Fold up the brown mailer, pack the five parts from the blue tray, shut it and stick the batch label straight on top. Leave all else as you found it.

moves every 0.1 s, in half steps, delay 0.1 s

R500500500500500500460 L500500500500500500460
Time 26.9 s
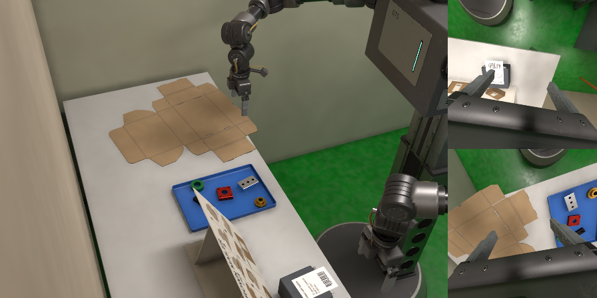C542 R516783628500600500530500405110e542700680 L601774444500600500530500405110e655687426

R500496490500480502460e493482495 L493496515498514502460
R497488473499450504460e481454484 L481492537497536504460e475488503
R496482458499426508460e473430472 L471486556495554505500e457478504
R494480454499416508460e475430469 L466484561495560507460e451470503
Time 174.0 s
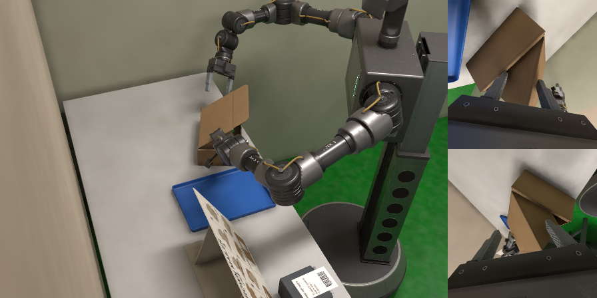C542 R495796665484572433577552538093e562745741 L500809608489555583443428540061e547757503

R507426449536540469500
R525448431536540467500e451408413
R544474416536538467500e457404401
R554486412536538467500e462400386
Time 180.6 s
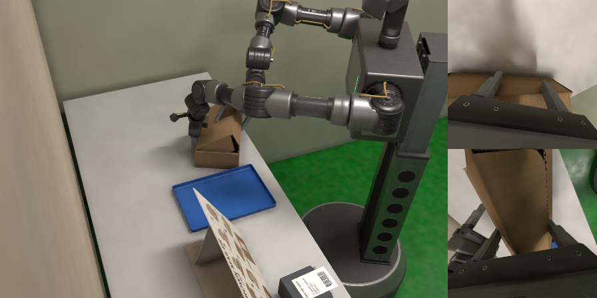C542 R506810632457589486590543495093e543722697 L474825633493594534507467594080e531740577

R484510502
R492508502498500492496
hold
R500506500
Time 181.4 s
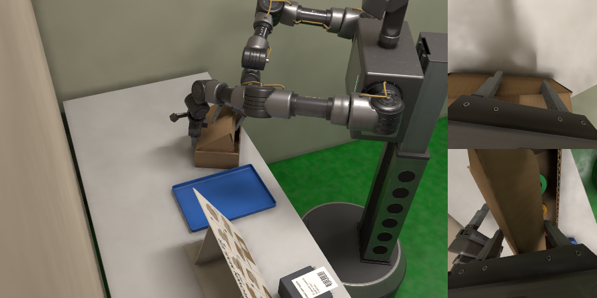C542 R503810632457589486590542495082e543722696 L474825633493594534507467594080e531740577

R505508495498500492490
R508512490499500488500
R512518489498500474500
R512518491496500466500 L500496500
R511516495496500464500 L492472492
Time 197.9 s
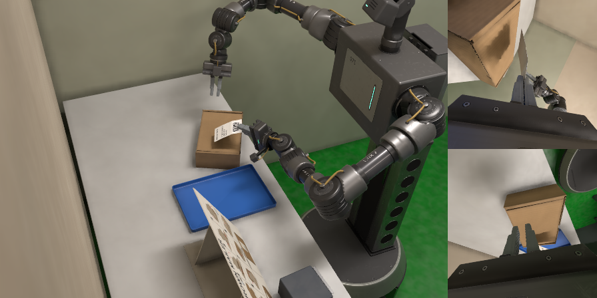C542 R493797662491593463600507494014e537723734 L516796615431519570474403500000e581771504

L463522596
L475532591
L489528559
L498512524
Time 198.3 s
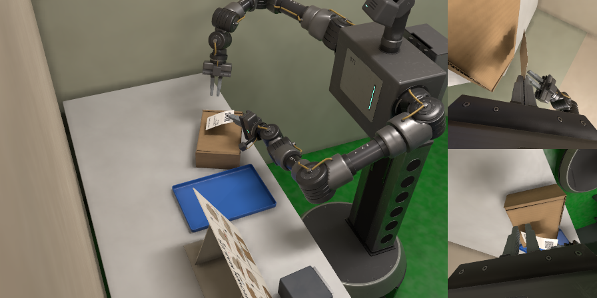C542 R493798662491593463600507494014e537723734 L509801633434519572474403501000e573773521

hold
hold
hold
hold
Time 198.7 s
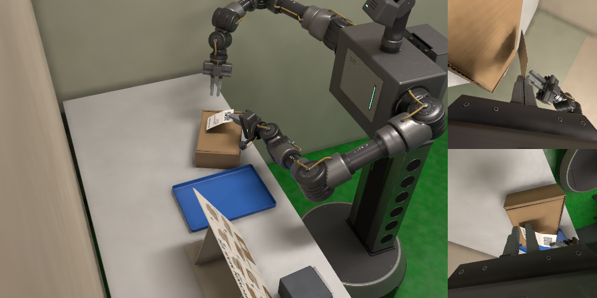C542 R493797662491593463600507494014e537723734 L509801634433518572475403501000e573775524

R496512466502500499500e476492471 L501512502
R493522430505500497500e453490441 L502524500
R489530404505500495500e439494416 L504532499
R490532402505500495500 L503532497
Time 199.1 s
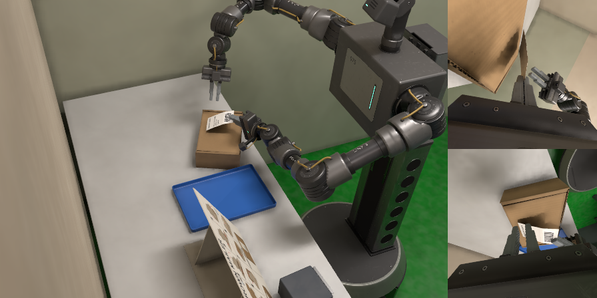C542 R492800654492593465600506494014e533722729 L509804635433519572474403501000e574776525

R491532405505500495500 L506530500
R492528411507500496500 L510530502
R495518439 L510528501
R497508470 L509528498
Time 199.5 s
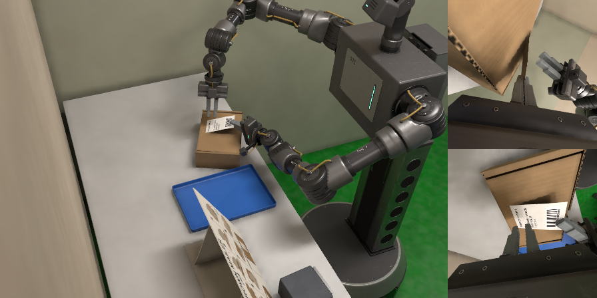C542 R490806637496595469600503494014e522723712 L510810635433519572474403501000e575780526

L506520500
hold
hold
hold
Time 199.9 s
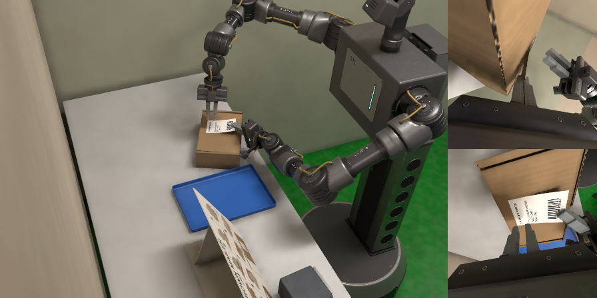C542 R490806635496595469600503494014e520723708 L511813635433519572475403501000e577782526

hold
hold
hold
L500498498
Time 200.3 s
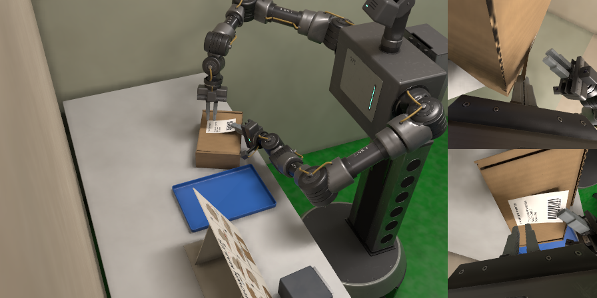C542 R490806635496595469600503494014e520723708 L511813634433519572474403501000e577782526

hold
hold
hold
hold
R504528501
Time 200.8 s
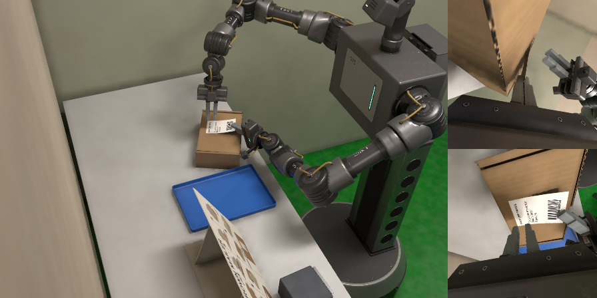C542 R490806635496595469600503494014e520723708 L511813634433519572474403501000e577782526

R506554501
R506558501
R500536500
R500520500
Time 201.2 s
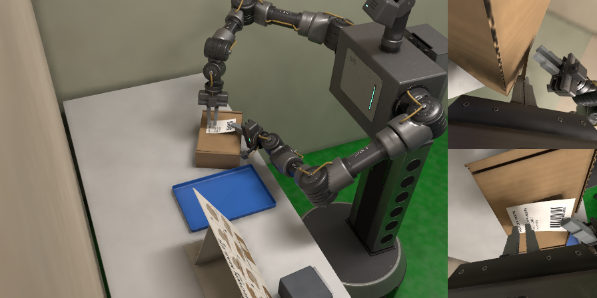C542 R490814635496595469600503494014e520728708 L511813634433519572474403501000e577782526

R502516500 L502498500500500500514
R502512500
L500500500
hold
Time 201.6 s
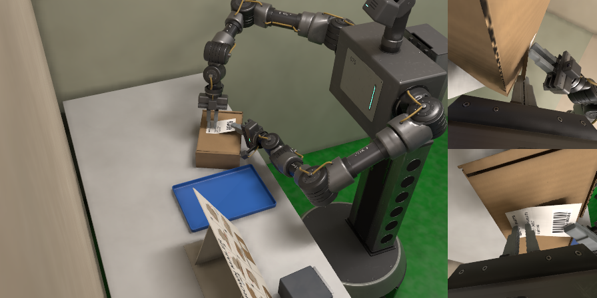C542 R490816635496595469600503494013e520729708 L511813634433519572474403501006e577782526

L502500499
L511498488e500492485
L518494478
L524492471
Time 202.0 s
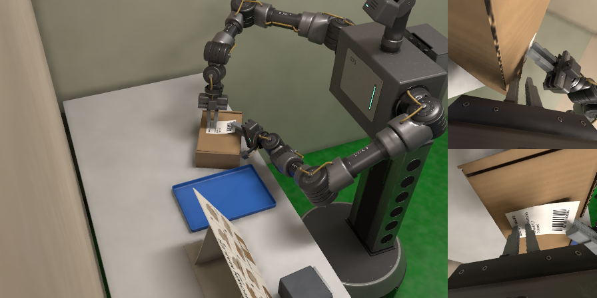C542 R490817635495595469600503494014e520730708 L512813634433519572474403501014e577782525

R502504500 L525492467498502500500
R502494500e500486500 L526484447495512505500
R506482500e501480502 L523472419489520510536
R534478496 L513462400486526513500
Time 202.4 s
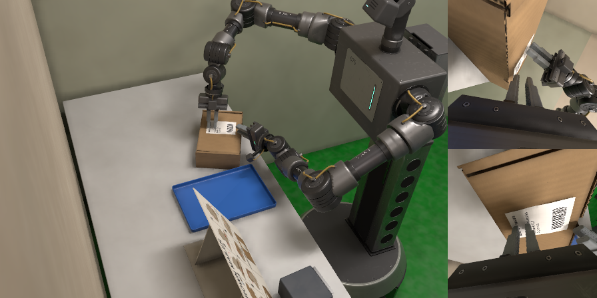C542 R490817635496595469600503494014e520729708 L517811627435519573475403503014e578780517

R563486495 L502456393486528513500
R557502496 L494454393486530513500
R529514499 L490454392484530513500e518406420
R504522501 L487454389484530513500e520408431
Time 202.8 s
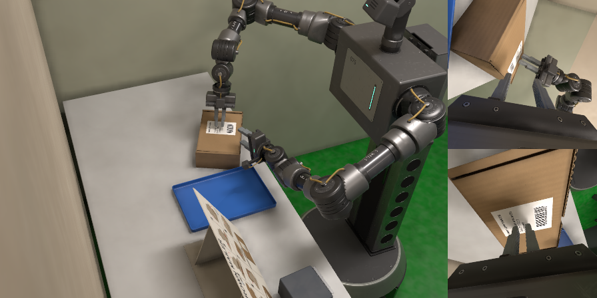C542 R499814634495595469600503494014e521727710 L518803608446521582485402515050e581765499

R500522500 L487458396487526511500e521414441
L493472430492518508500e515446465
R502504499 L498486468e505476487
R502492500 Le500496498
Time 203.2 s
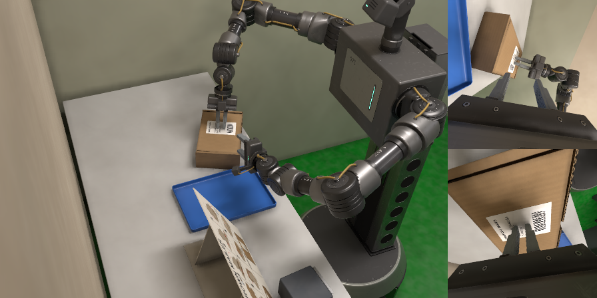C542 R499817634495595469600503494014e521729710 L516796589458525587496403525050e585750488

R506482500
R533478498
R563488495
R556502498
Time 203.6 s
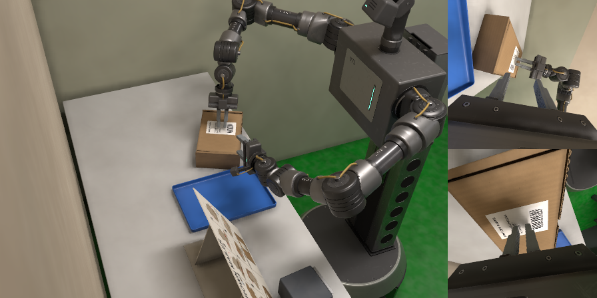C542 R501815634496595469600503494014e521728711 L516796589459525588496403526050e585749488

R529514499
R504520499
R498522500
hold
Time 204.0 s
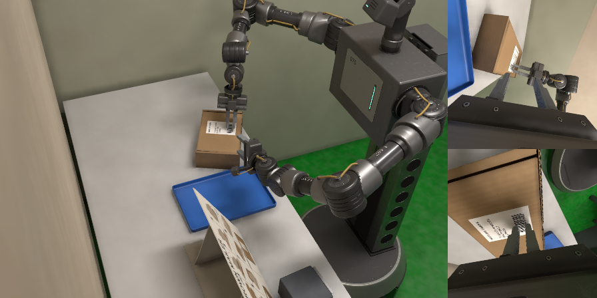C542 R509816634496595469600503494014e521730712 L516795589459525588496403526050e585749488

R500506500
hold
hold
hold
hold
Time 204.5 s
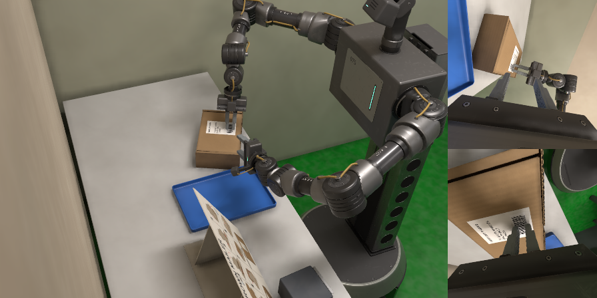C542 R508817634495595469600503494013e521730712 L516795589459525588496403526050e585749488

L498500500
L498500501
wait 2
L498502500
hold
R500502500
R500478500e501482502
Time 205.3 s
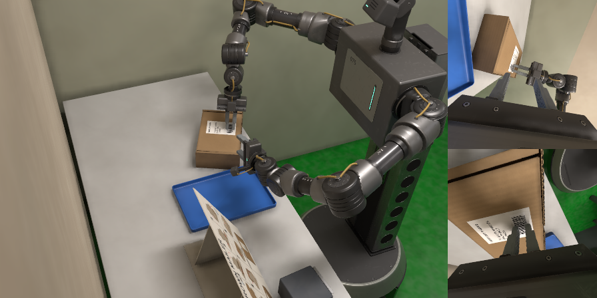C542 R508817634495595469600503494013e521730712 L516796589459525588496403526050e585749488

R500450506500500500536e507464512
R498432539497500505500e528460551
R499436578494500509500e555472592
R496442606491498510500
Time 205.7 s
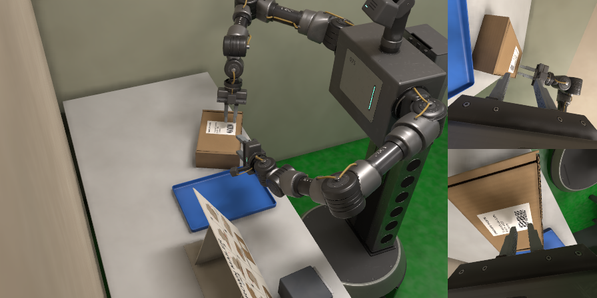C542 R508808638494595468600505494029e523725715 L516796588459525588496403525050e585749488

R496446614491498510500
R494448612491498512500
R495446608493500513500
R495446608493500513500
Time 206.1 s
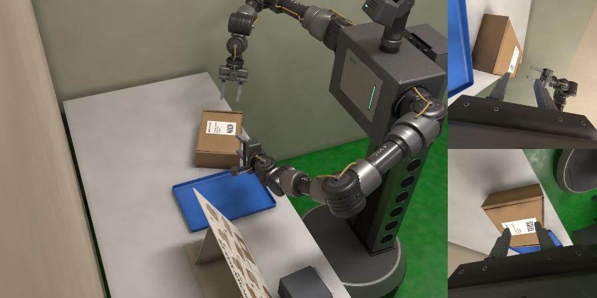C542 R507798659487592462599512494049e539724737 L516796589459525588496403526050e585749488

R495448602493500511500
R497466569
R498486531
R499498504500500500500
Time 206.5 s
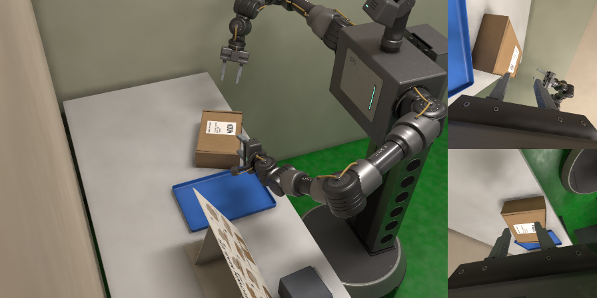C542 R507790676482589458598517494049e556728752 L516795589459525588496403526050e585749488

hold
hold
R500500500
hold
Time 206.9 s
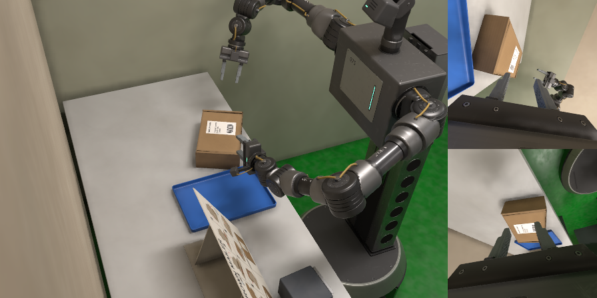C542 R506790676482589459598517494049e557728752 L516796589459525588496403526050e585749488

hold
hold
hold
hold
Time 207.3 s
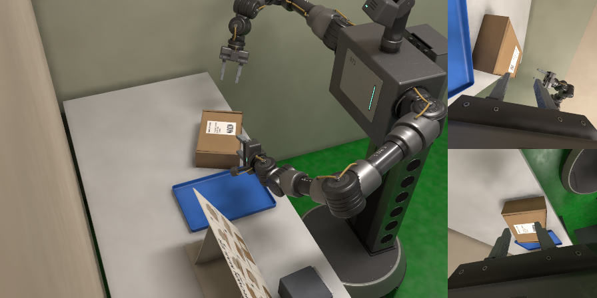C542 R506790675482589459598517494049e557728752 L516796589459525588496403526050e585749488

hold
hold
hold
hold
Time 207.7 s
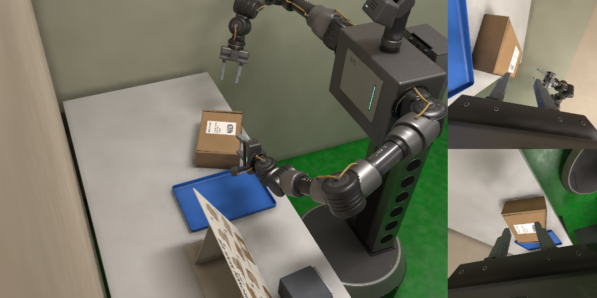C542 R506790676482589459598517494049e557728752 L516796589459525588496403526050e585749488

hold
hold
hold
hold
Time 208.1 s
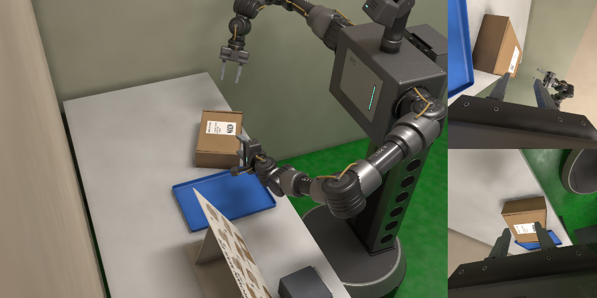C542 R506790676482589459598517494049e557728752 L516796589459525588496403526050e585749488

done
